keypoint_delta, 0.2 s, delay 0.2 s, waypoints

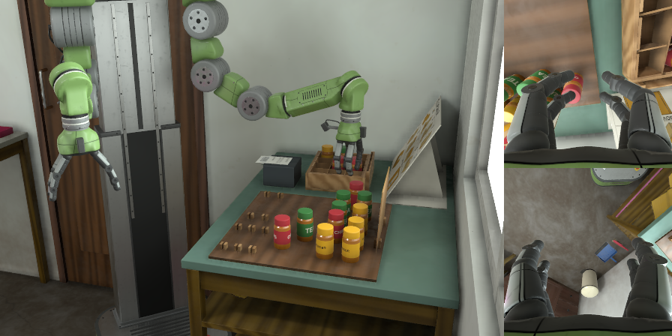R -410 482 1239, 0 100 0, 91 0 41, 126, tips 18 -74 147, 18 74 147, -18 74 147, -18 -74 147. L 286 579 1621, 0 100 0, 49 0 87, 40, tips 19 28 146, 18 -28 147, -18 -28 147, -18 27 146. Base. Camera 1502, -1 33 94, 100 2 0

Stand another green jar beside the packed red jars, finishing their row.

R499499502501501498501501498 L499499501501500501501501501t500500499i500500500m500500500r500500499 B522493434
